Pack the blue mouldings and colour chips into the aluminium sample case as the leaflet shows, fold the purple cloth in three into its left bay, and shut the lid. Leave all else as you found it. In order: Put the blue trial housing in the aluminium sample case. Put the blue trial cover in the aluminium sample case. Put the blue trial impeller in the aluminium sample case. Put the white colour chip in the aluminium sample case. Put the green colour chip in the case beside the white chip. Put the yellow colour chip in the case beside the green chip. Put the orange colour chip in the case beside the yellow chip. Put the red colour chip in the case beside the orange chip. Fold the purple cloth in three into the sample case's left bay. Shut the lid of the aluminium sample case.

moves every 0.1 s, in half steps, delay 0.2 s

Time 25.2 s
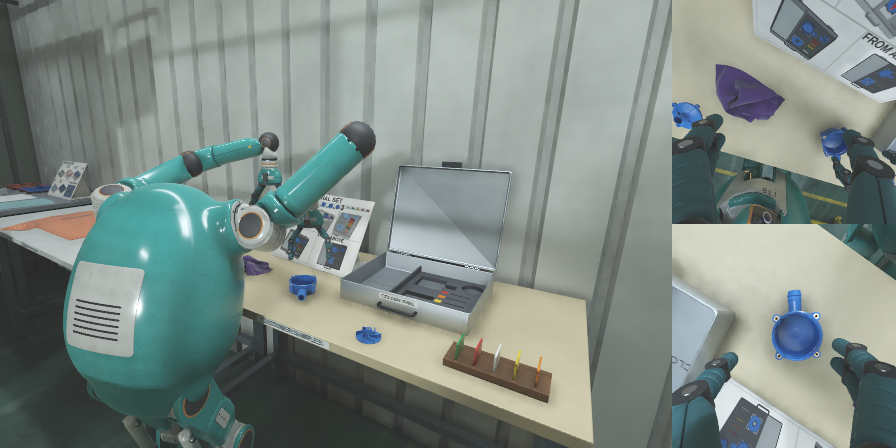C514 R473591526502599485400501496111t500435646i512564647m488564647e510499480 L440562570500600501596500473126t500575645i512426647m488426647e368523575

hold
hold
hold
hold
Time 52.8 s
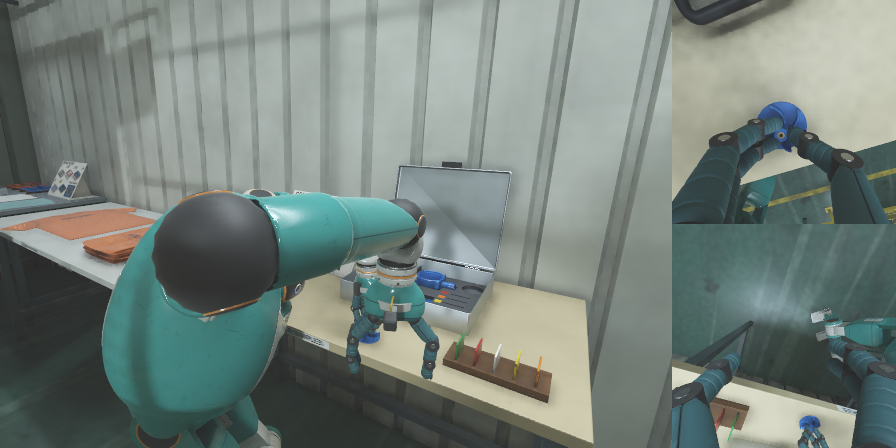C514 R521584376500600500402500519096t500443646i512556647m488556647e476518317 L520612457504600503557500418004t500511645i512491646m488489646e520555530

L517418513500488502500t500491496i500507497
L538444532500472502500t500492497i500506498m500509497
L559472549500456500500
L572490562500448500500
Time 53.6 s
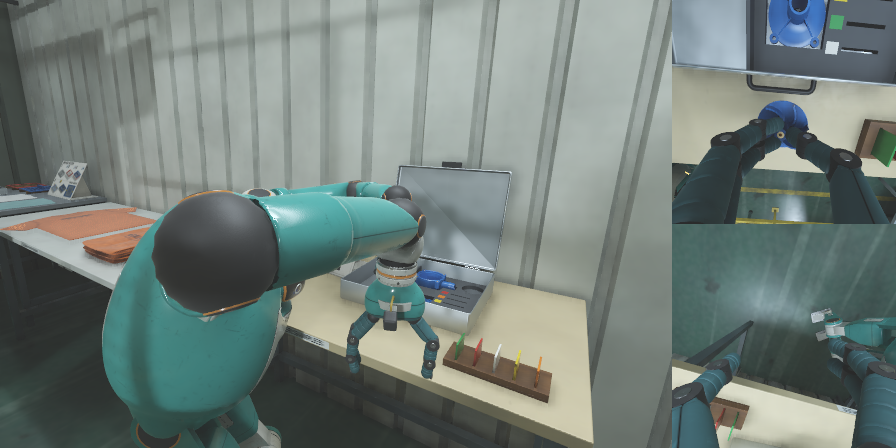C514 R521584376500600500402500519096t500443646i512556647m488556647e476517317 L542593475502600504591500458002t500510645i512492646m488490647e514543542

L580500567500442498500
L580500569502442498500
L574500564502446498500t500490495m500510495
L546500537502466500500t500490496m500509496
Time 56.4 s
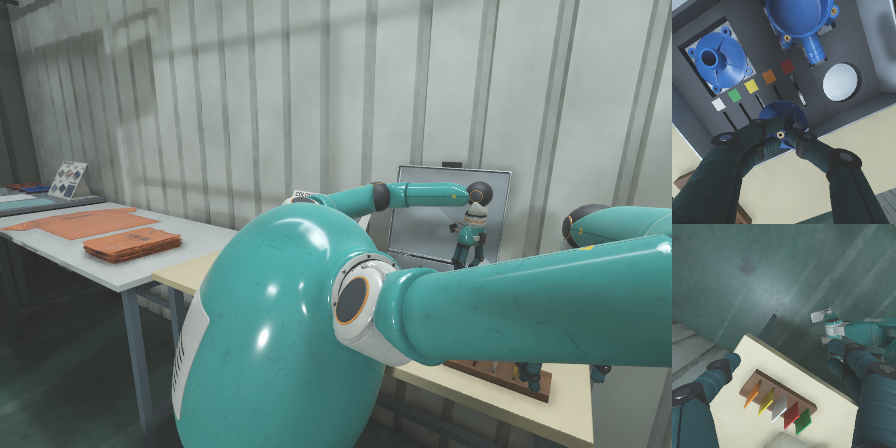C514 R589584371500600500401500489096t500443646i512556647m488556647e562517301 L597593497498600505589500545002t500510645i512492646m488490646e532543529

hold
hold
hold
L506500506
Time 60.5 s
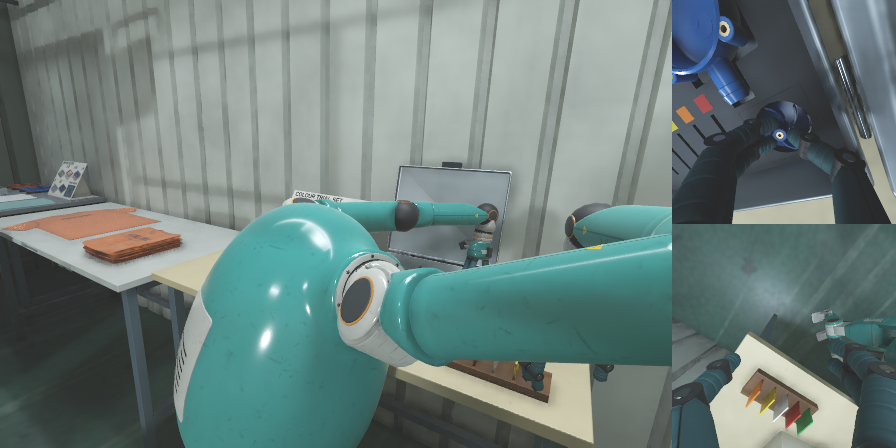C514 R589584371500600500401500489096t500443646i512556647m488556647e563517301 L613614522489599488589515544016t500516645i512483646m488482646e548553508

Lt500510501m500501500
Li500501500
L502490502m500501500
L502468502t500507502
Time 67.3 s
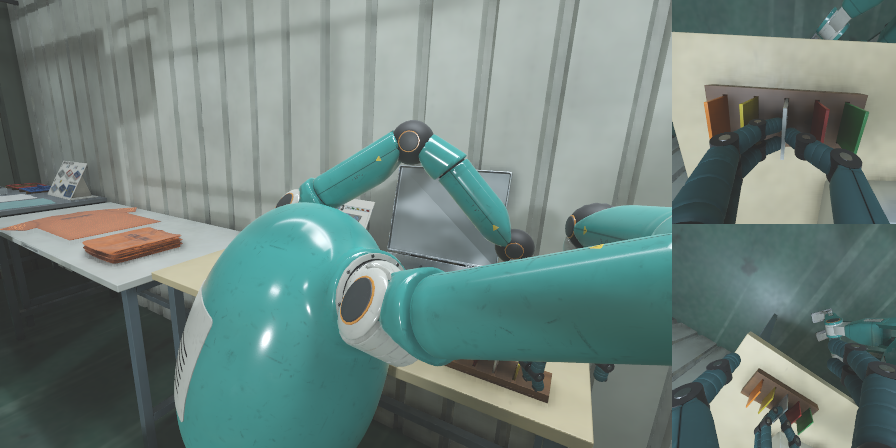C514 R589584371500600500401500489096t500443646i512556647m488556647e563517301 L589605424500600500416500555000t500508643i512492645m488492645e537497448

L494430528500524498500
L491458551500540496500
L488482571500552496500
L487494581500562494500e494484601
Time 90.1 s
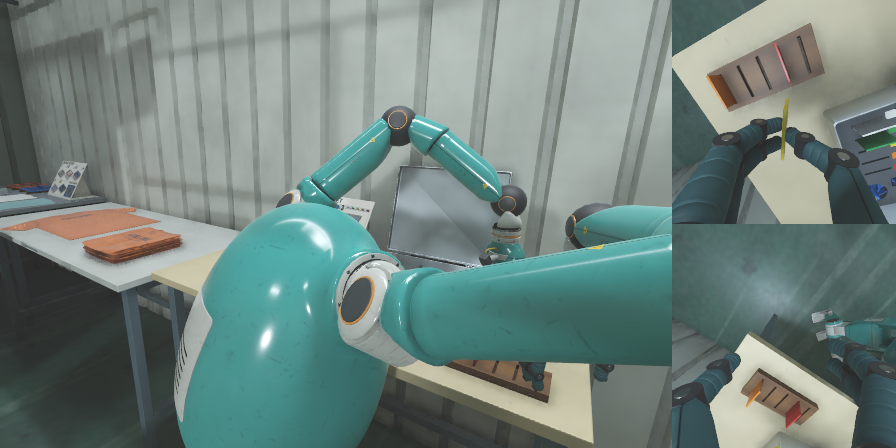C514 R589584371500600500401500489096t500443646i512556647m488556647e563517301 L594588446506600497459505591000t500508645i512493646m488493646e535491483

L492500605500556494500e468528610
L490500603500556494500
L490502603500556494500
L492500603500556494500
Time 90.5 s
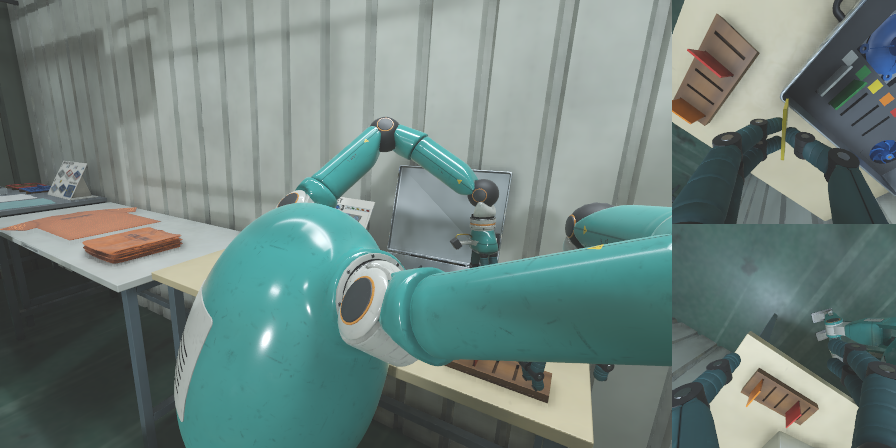C514 R589584371500600500401500489096t500443646i512556647m488556647e563518301 L592588469508599493501507600000t500508645i512493646m488493646e528498509

L492504599500556494500
L493516585500548494500
L494534560500534496500
L496554536500520498500
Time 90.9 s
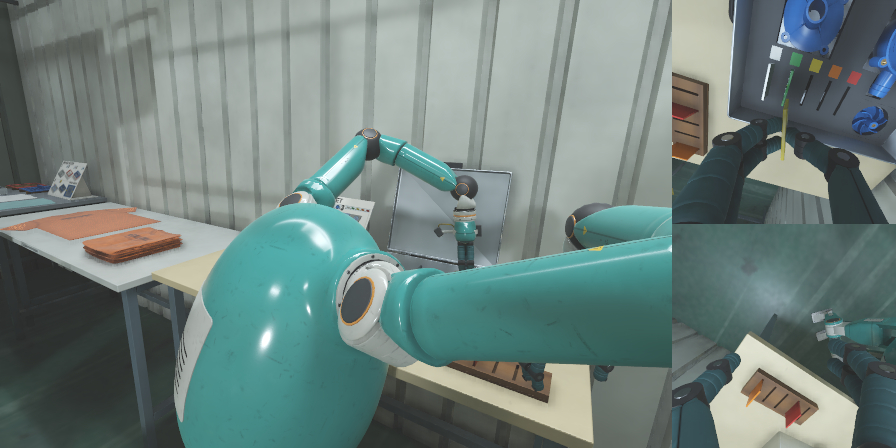C514 R589584371500600500401500489096t500443646i512556647m488556647e563518301 L590589491509599488542507591000t500508645i512493646m488493646e519506525

L499572516502508500500
L500562504502502500500
L500528498
L500504498
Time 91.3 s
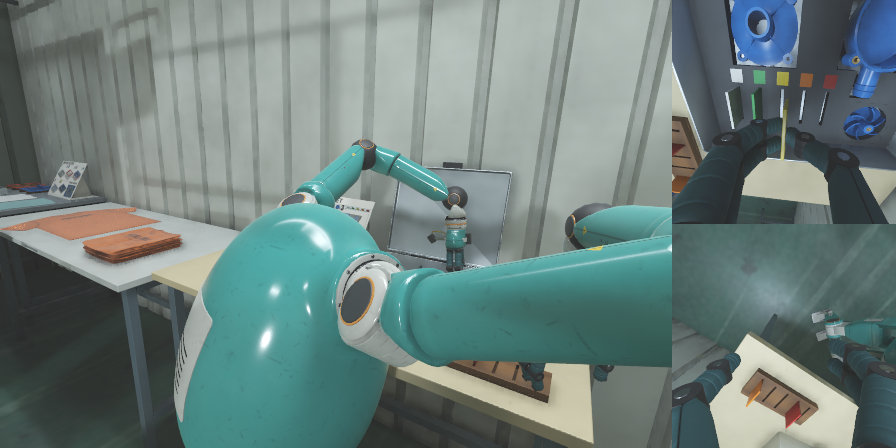C514 R589584371500600500401500489096t500443646i512556647m488556647e563518301 L589602498508599488553506584000t500508645i512493646m488493646e521513528

hold
hold
L494500492500502502500
L489500487498502504500
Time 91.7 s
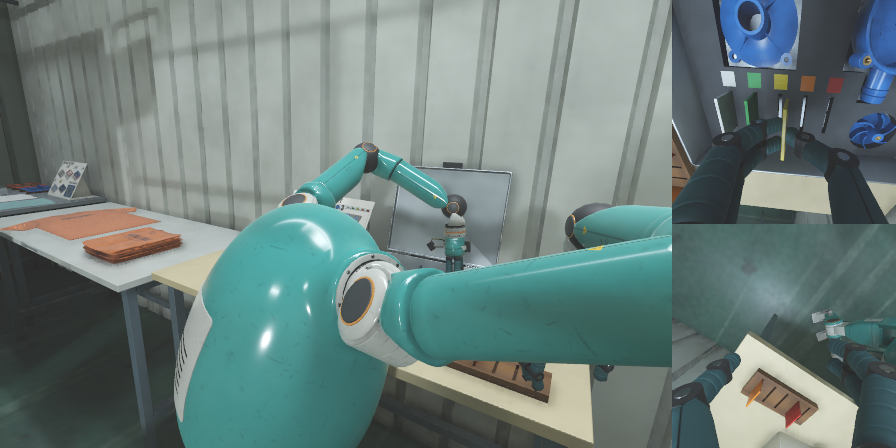C514 R589584371500600500401500489096t500443646i512556647m488556647e563518301 L589604497509599488553506584000t500508645i512493646m488493646e521513528

L491500490
hold
hold
hold
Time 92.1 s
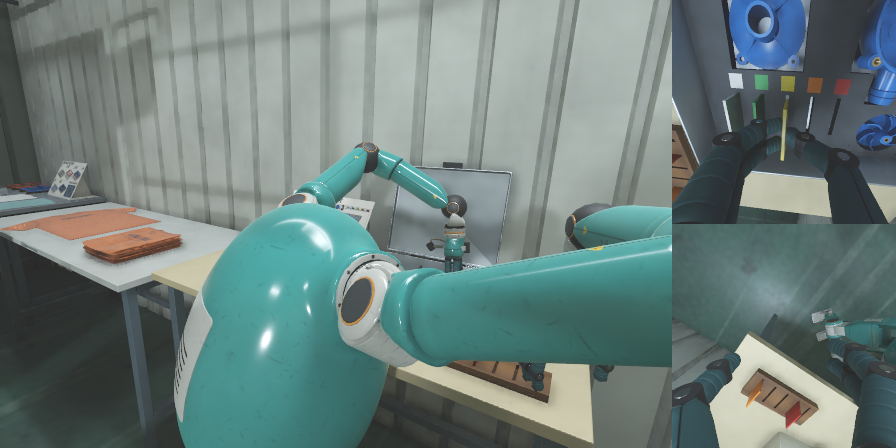C514 R589584371500600500401500489096t500443646i512556647m488556647e563518301 L588604496507599487554507584000t500508645i512493646m488493646e521513528

hold
L500502500
L500504500
L500506500e506496494
L500510500i500515493m500516492
L500510500
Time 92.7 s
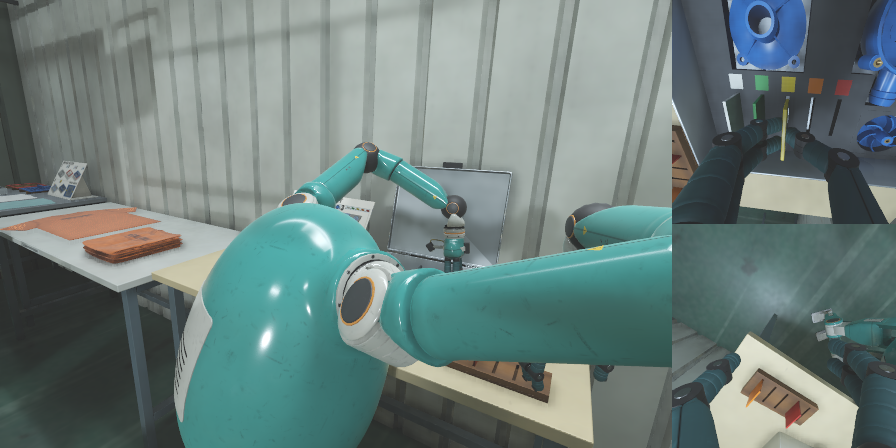C514 R589584371500600500401500489096t500443646i512556647m488556647e563517301 L588604496507599487554508584000t500508645i512493646m488493646e522512527

L498510500
L500502500
hold
hold
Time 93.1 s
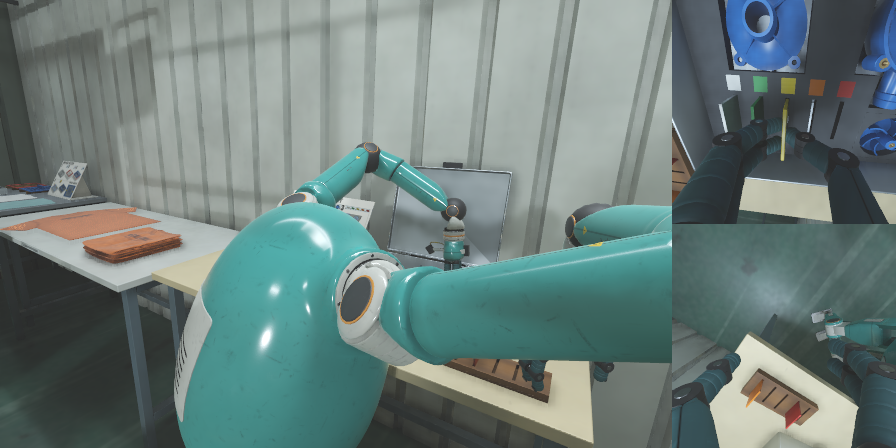C514 R589584371500600500401500489096t500443646i512556647m488556647e563517302 L588606496507599487554507584000t500508645i512493646m488493646e522513527

L498502502
L496502502500500502500
L498502502502500504500
L502504500504500506500
L504510496507500510500
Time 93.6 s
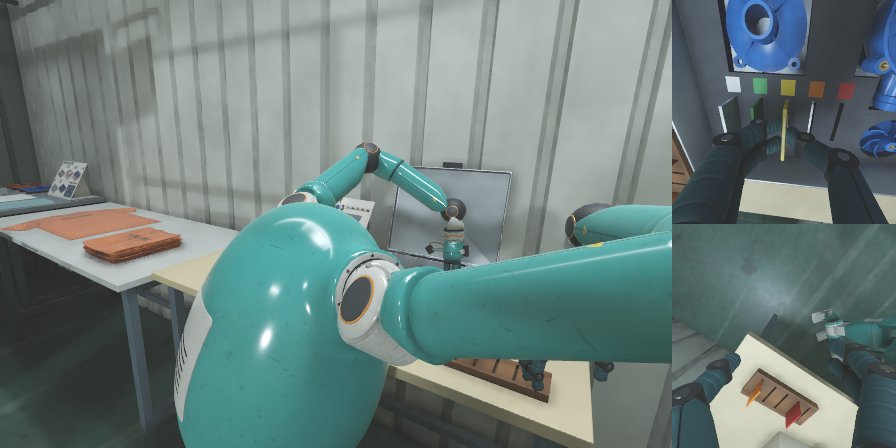C514 R589584371500600500401500489096t500443646i512556647m488556647e563517302 L587606496506599487554508584000t500508645i512493646m488493646e523513527

L506512496507500514500
L508512496509500514500
L506510496507500512500
L502506498504500506500
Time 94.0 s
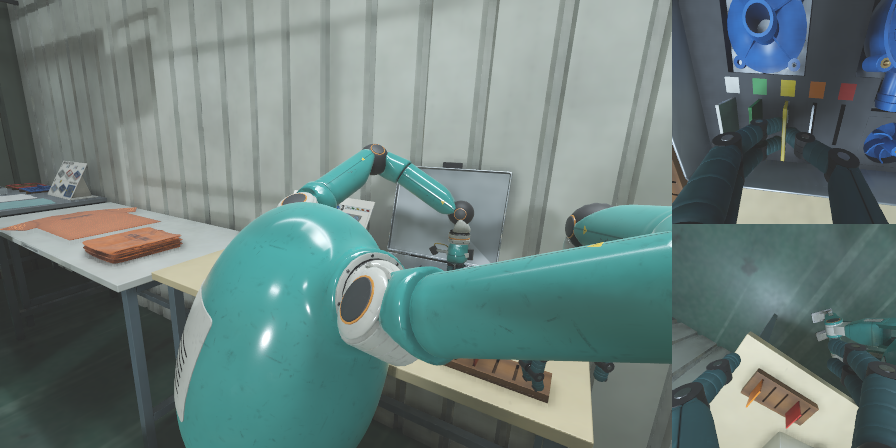C514 R589584371500600500401500489096t500443646i512556647m488556647e563517302 L588609495497600493553508584000t500508645i512493646m488493646e529514522

hold
L500500500
hold
Lt500486493i500511495m500512494
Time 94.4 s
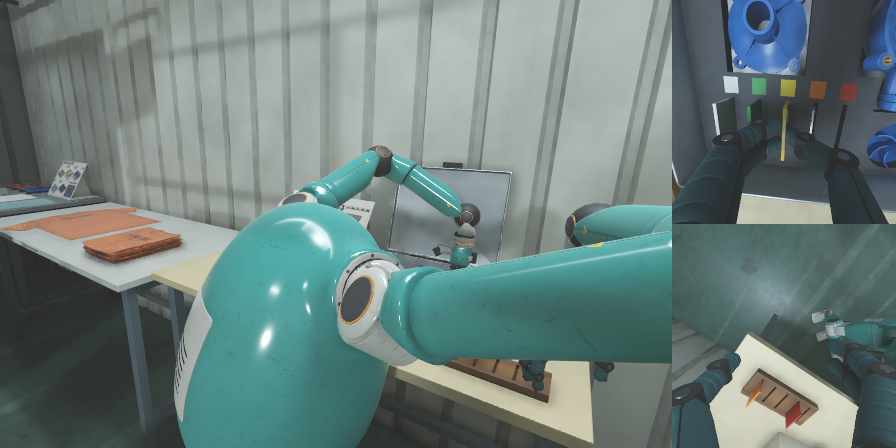C514 R589584371500600500401500489096t500443646i512556647m488556647e563517302 L589609495494600495553508584000t500508645i512493646m488493646e530515521

Lt500495498i500504499m500504498
L500498500t500501500i500499500m500499500
Lt500502500i500498500m500498500
Lt500503500i500497500m500497500
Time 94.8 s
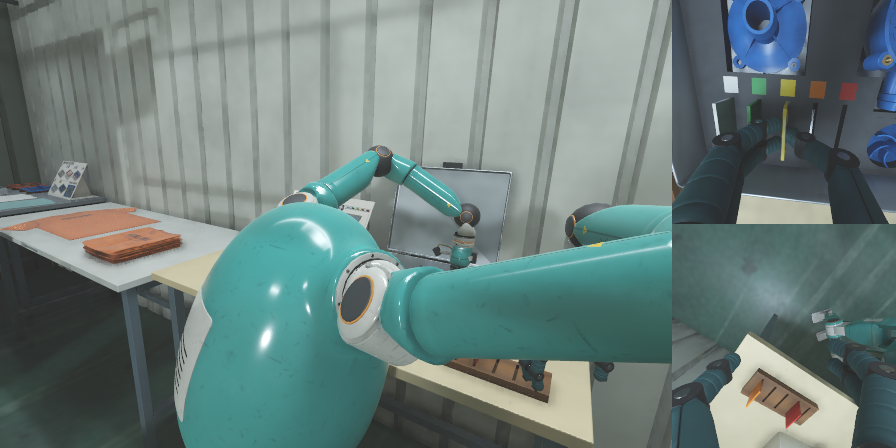C514 R589584371500600500401500489096t500443646i512556647m488556647e563517302 L589609495494600495553508584000t500509645i512492647m488492646e530515521

Lt500504500i500496500m500496500
Lt500506500i500494500m500495500
Lt500504500
Li500497500m500497500
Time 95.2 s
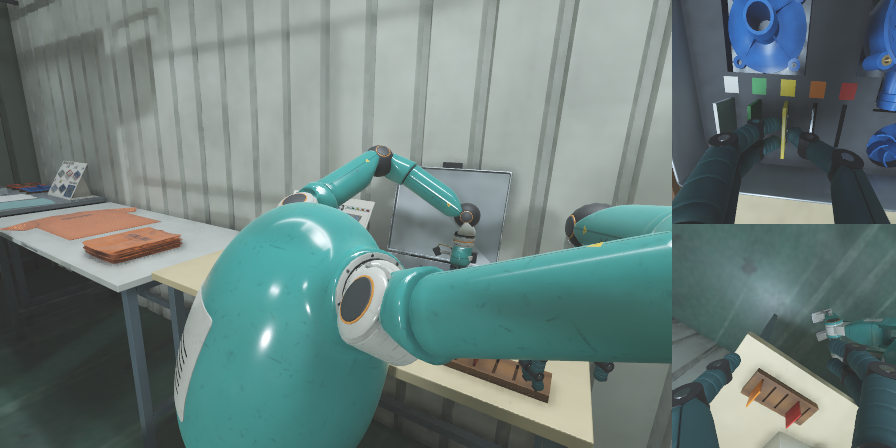C514 R589584371500600500401500489096t500443646i512556647m488556647e563517302 L589609495494600495553508584009t500514645i512488647m488488646e530515521

Lt500501500
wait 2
L500494500
L500474500
L502454496500498500500
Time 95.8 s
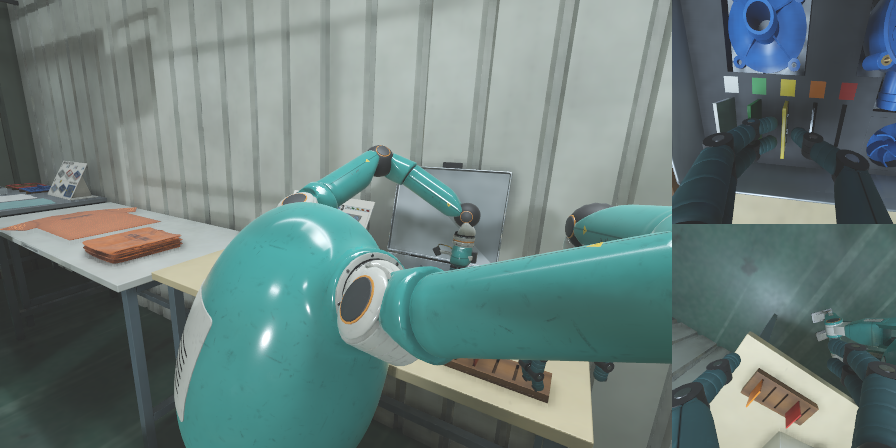C514 R589584371500600500401500489096t500443646i512556647m488556647e563517302 L589609495494600495553508584014t500516645i512485647m488485646e530514521

L504448474500486500500
L509452447500472502500
L515470421502460502500
L520490403504450500500
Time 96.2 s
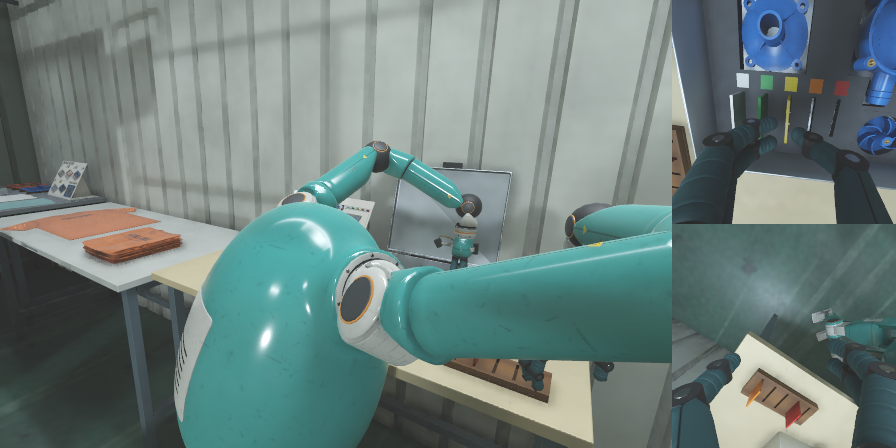C514 R589584371500600500401500489096t500443646i512556647m488556647e563517302 L589600491495600494547507588014t500516645i512485647m488485646e530509518

L520500393504444500500
L522502393502442500500e539480414
L522500395502442500500e535482408
L520500393502442500500e531488408
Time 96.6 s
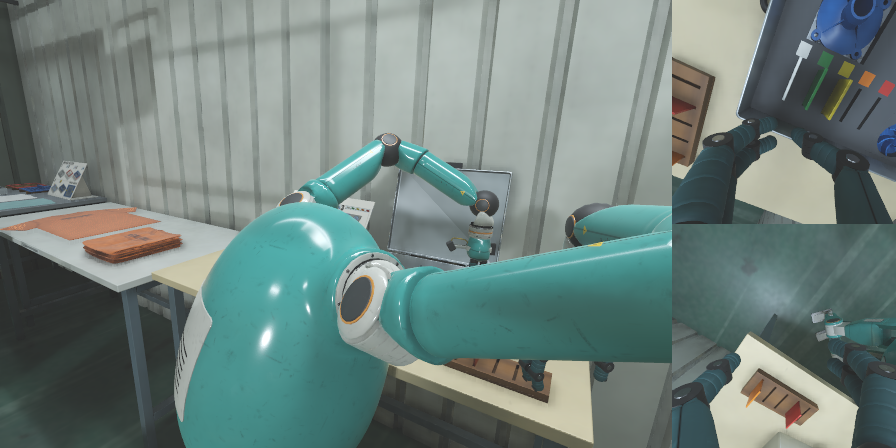C514 R589584371500600500401500489096t500443646i512556647m488556647e563517302 L594597470497600495510505599014t500516645i512485647m488485646e538504501

L520500393502442500500e527496410
L522500395502444500500
L520500395502444500500
L520500395502444500500
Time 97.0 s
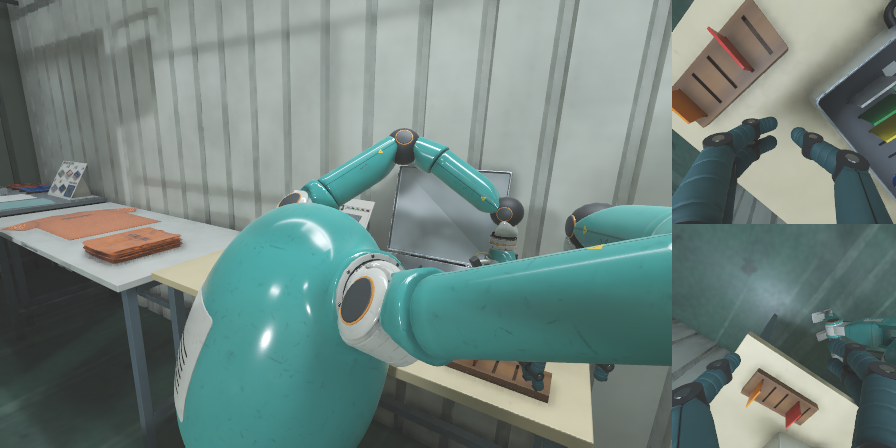C514 R589584371500600500401500489096t500443646i512556647m488556647e563517302 L598597447499600497467503594014t500516645i512485647m488485646e544503481

L520500397502444500500
L518504401502446500500e501520388
L515516415502456500500e491522376
L512530433502466500500e487532387
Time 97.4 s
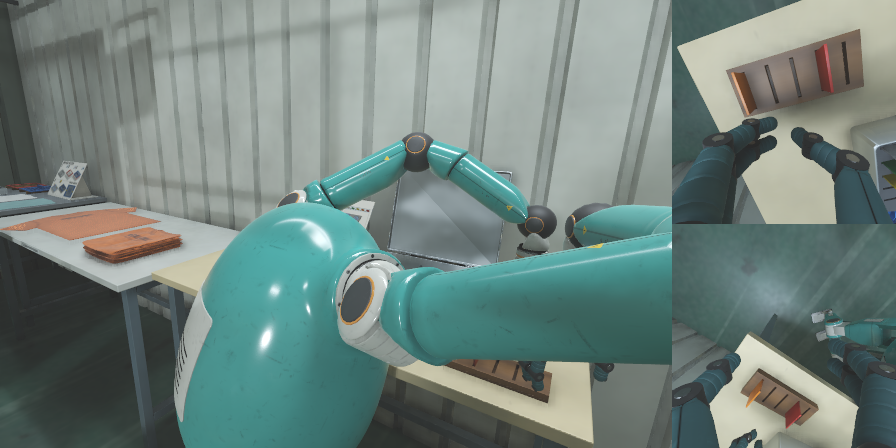C514 R589584371500600500401500489096t500443646i512556647m488556647e563517302 L603598424499600499431500572014t500516645i512485647m488485646e546507457

L508522463500480498500e490522430
L503508488
hold
hold
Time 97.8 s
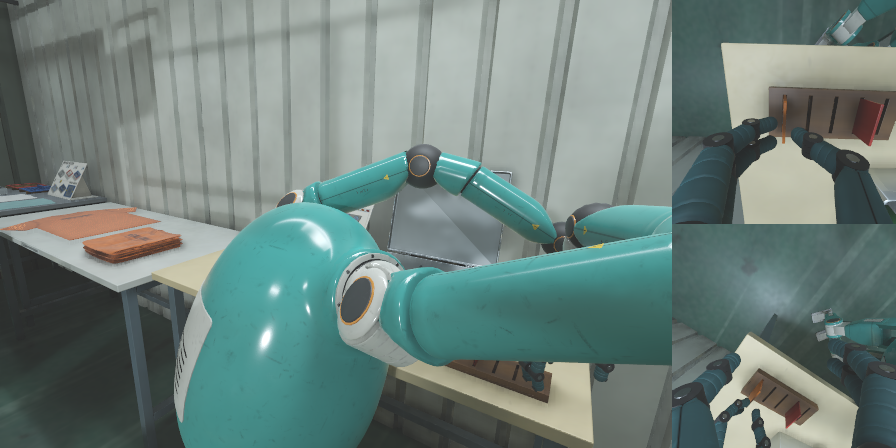C514 R589584371500600500401500489096t500443646i512556647m488556647e563518301 L605602412500600500417500555014t500516645i512485647m488485646e544512441

hold
hold
L500516502
L502532502500498500500
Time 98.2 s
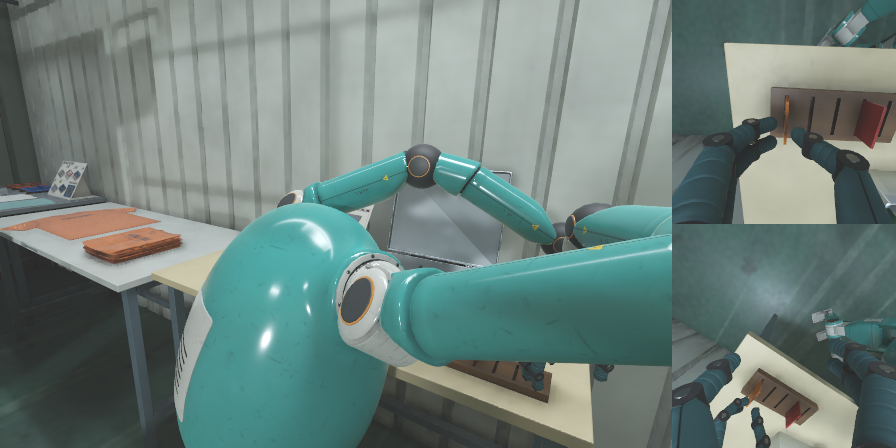C514 R589584371500600500401500489096t500443646i512556647m488556647e563517301 L605602412500600500417500556014t500516645i512485647m488485646e544511442

L502536502
L500530500
L500518500
hold
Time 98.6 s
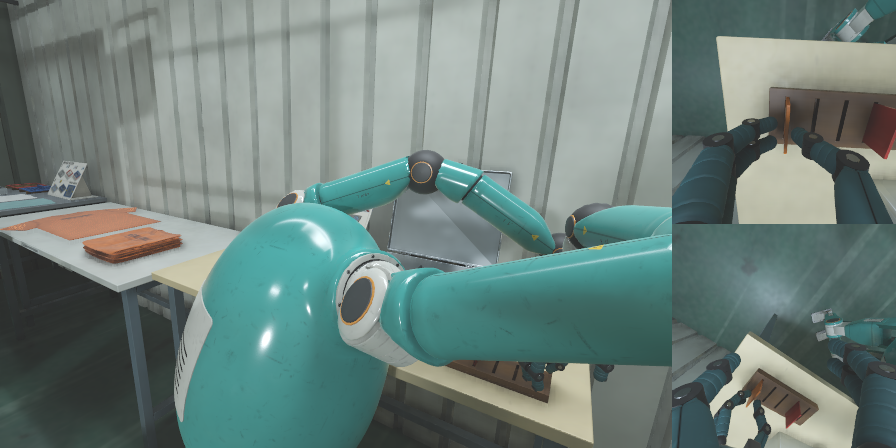C514 R589584371500600500401500489096t500443646i512556647m488556647e563518301 L605609412500600500416500555014t500516645i512485647m488485646e546515441

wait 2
Lt500496500i500505500m500504500
L500498500
Lt500496500i500505500m500504500
Lt500496500i500506499m500504500
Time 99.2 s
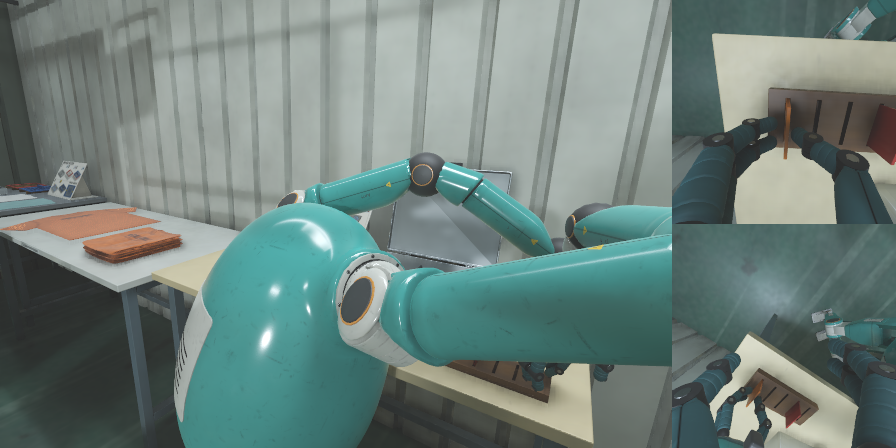C514 R589584371500600500401500489096t500443646i512556647m488556647e563517301 L606609412500600500416500555011t500515645i512487647m488486646e546515441

Lt500496500i500505500m500504500
Lt500496500i500505500m500504500
Lt500501500i500499500m500504500
Lt500499500i500501499m500501500
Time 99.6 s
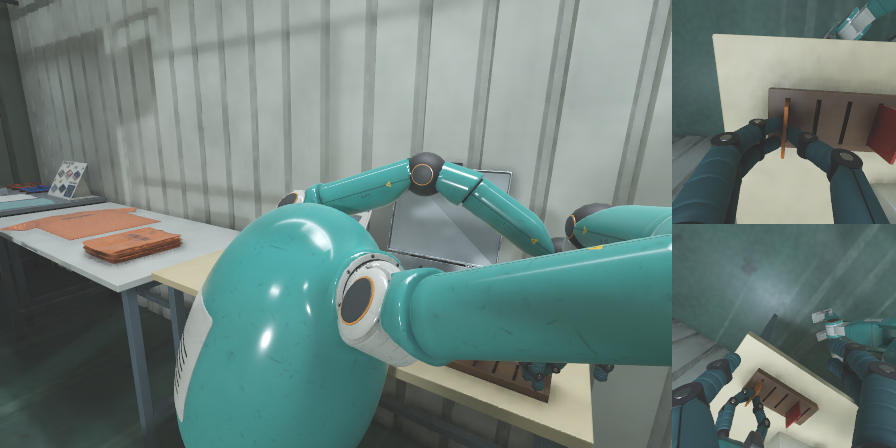C514 R589584371500600500401500489096t500443646i512556647m488556647e563517301 L606609412500600500416500555002t500511645i512492647m488491646e546515441

Lt500491496i500507497m500505498
Lt500483492i500513494m500510495
Lt500479488i500517492m500515492
Lt500480489
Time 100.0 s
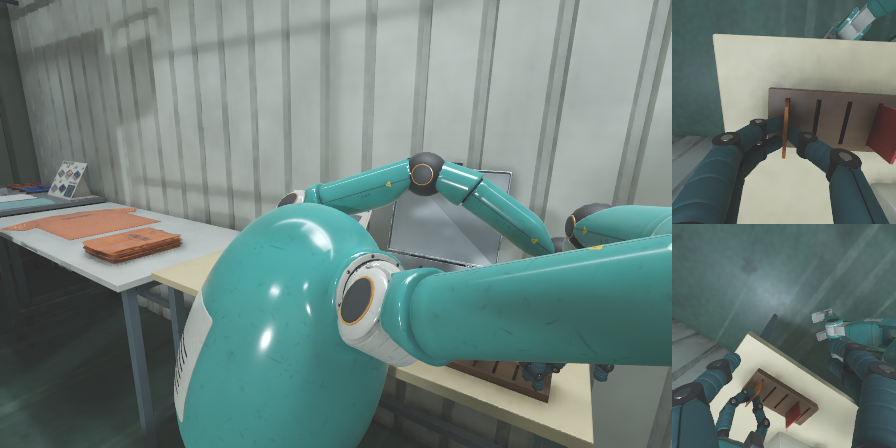C514 R589584371500600500401500489096t500443646i512556647m488556647e563517301 L606609412500600500416500555000t500510645i512493646m488492647e546515441

L500488500
L500466500
L500438502
L498418504500502500500
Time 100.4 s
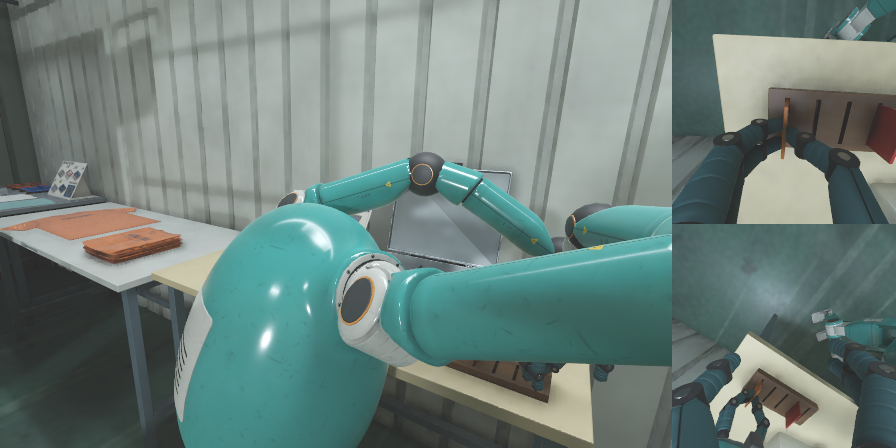C514 R589584371500600500401500489096t500443646i512556647m488556647e563518301 L606607412500600500416500555000t500508645i512493646m488493646e545513442

L495420520500510500500
L493442547500522498500
L492468575500534498500
L489488593500544496500e493458589
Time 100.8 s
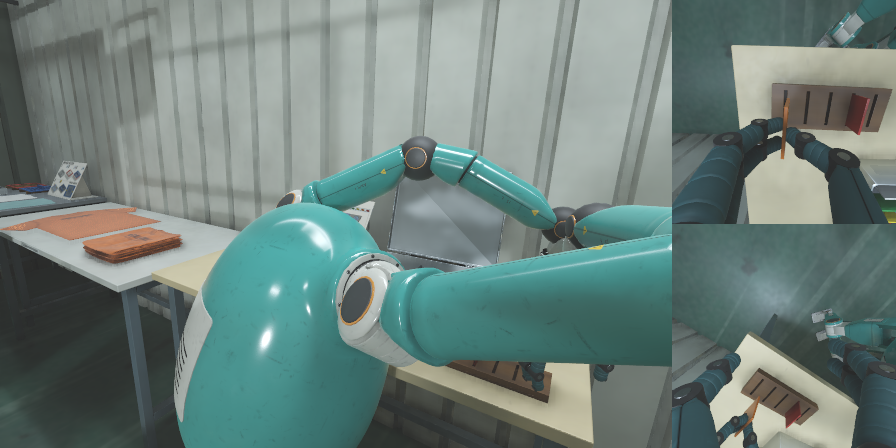C514 R589584371500600500401500489096t500443646i512556647m488556647e563517301 L605591416501600500419501559000t500508645i512493646m488493646e541503446

L488498603498550494500e498468610
L488500605498550494500e495480622
L488500605500550496500e493496629
L488500605500550496500e487506629
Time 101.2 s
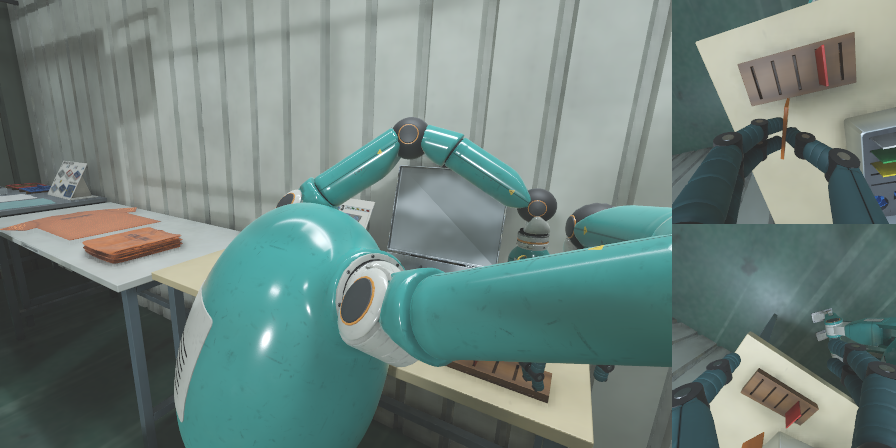C514 R589584371500600500401500489096t500443646i512556647m488556647e563517301 L603589436504600498444504583000t500508645i512493646m488493646e540496469

L488498607500550494500e479514627
L486500607500550494500e473520618
L488502605498548496500e468520600
L488500605498550496500
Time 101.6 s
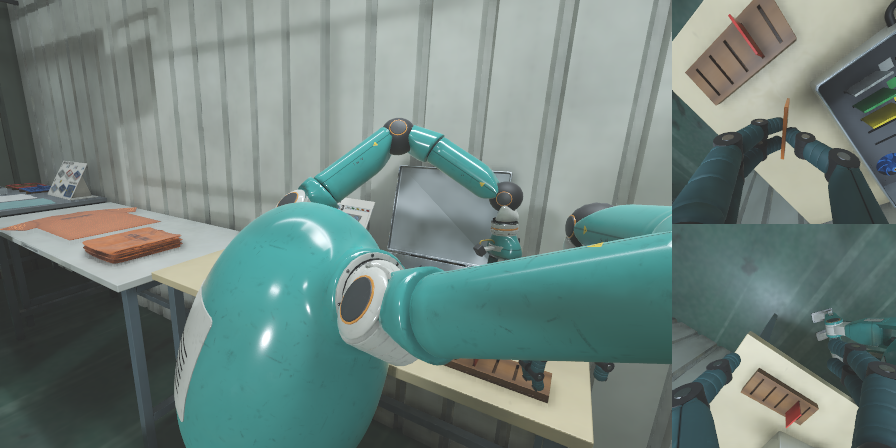C514 R589584371500600500401500489096t500443646i512556647m488556647e563517301 L600589459507600495479507598000t500508645i512493646m488493646e536498497

L488500603500550494500
L488500603500550494500
L488500603500550494500
L488504601500548496500
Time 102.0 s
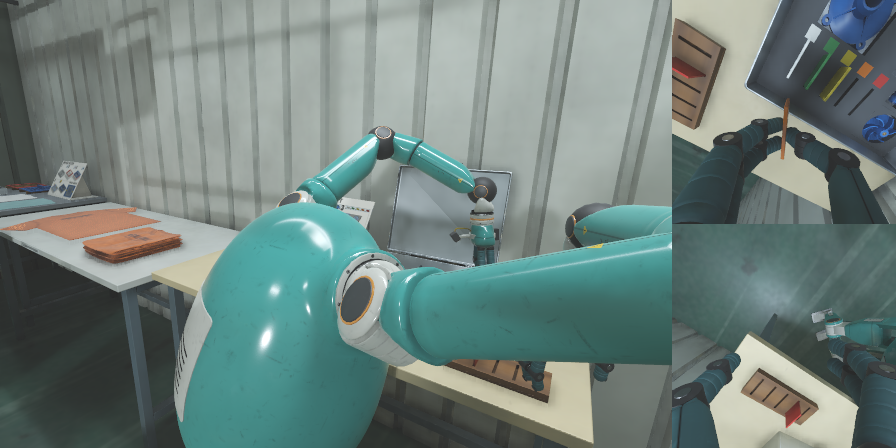C514 R589584371500600500401500489096t500443646i512556647m488556647e563517301 L597589482508599490518508598000t500508645i512493646m488493646e527503516

L489516585500542496500
L492534563500530496500
L496554536500518498500
L499572516
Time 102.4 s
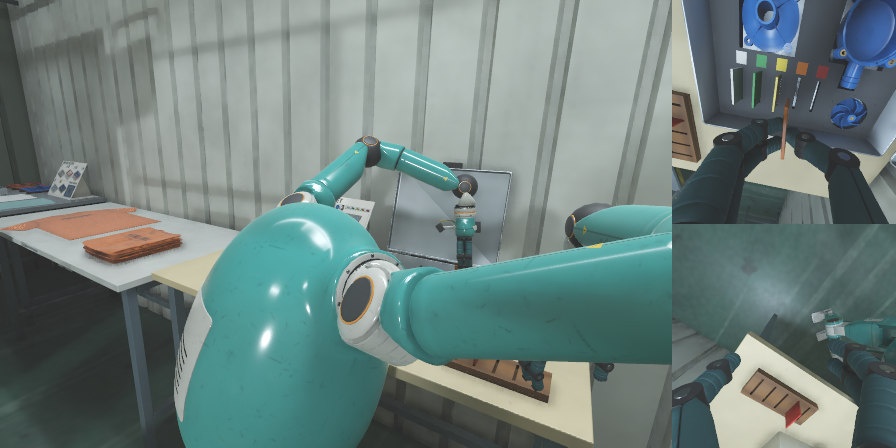C514 R589584371500600500401500489096t500443646i512556647m488556647e563517301 L595591502507599487549508587000t500508645i512493646m488493646e521511527

L500562504
L500530500
hold
hold
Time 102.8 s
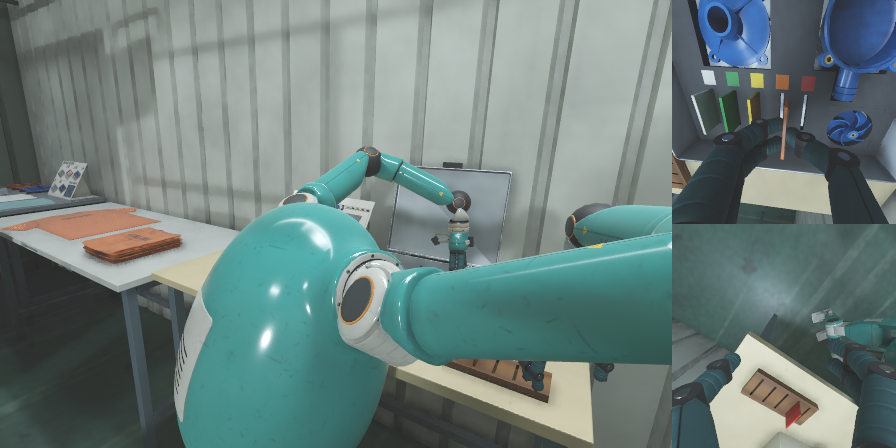C514 R589584371500600500401500489096t500443646i512556647m488556647e563517301 L594604505507599486554508584000t500508645i512493646m488493646e523516529

hold
L497500490500500502500e506492494
L493502484500500504500e507490490
L493500488
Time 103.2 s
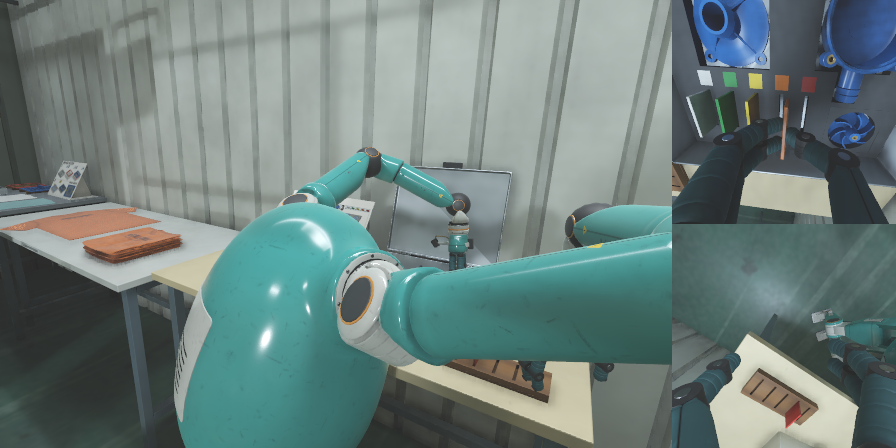C514 R589584371500600500401500489096t500443646i512556647m488556647e563517302 L594604505507599486553508584000t500508645i512493646m488493646e523516528

hold
hold
L500500500
hold
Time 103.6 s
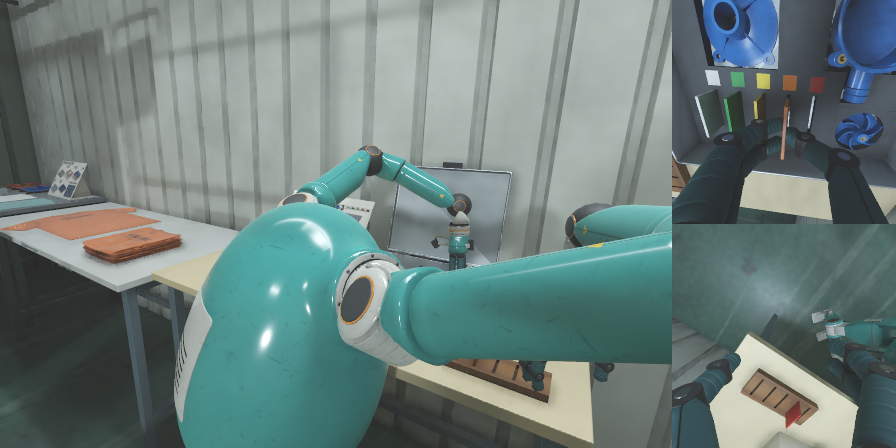C514 R589584371500600500401500489096t500443646i512556647m488556647e563517302 L593604503505599486553509584000t500508645i512493646m488493646e524515527

L500502500500498502500
L500504500
L500506500
L500506500
L500508500
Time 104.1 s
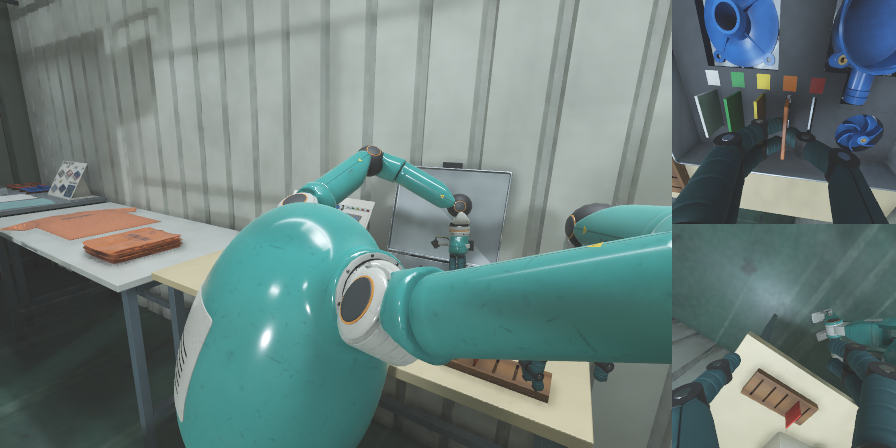C514 R589584371500600500401500489096t500443646i512556647m488556647e563517302 L593605503505599487553509585000t500508645i512493646m488493646e524515527

L500512500
Lt500482491i500517492m500515493
hold
hold
